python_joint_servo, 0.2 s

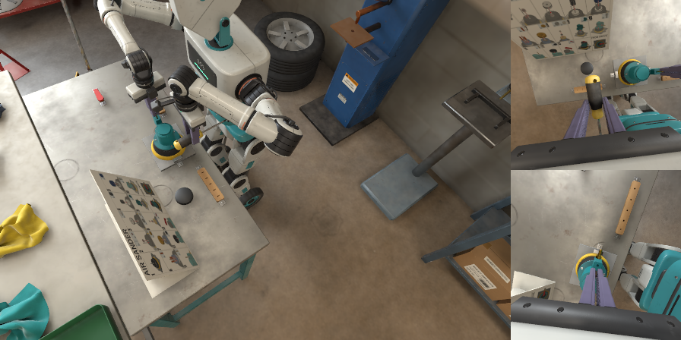R joints 114 21 -97 112 -69 84 -10, 353 -37 192, 0 0 -100, -99 -14 0, 4. L joints 146 54 -109 117 -49 100 62, 318 228 328, 0 0 -100, 0 -100 0, 32. Torso joints 394. Base. Camera 536 782 1203, -33 -34 -88, -82 57 8
right.servo_j([1.985, 0.374, -1.693, 1.946, -1.199, 1.461, -0.182])
right.gripper.move(0.004)
left.servo_j([2.557, 0.935, -1.904, 2.046, -0.852, 1.746, 1.076])
left.gripper.move(0.032)
torso.move(0.394)
base.move(0.000, 0.000, 0.000)

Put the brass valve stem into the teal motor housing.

right.servo_j([1.976, 0.371, -1.700, 1.951, -1.211, 1.451, -0.177])
right.gripper.move(0.000)
left.servo_j([2.557, 0.935, -1.904, 2.046, -0.852, 1.747, 1.076])
left.gripper.move(0.000)
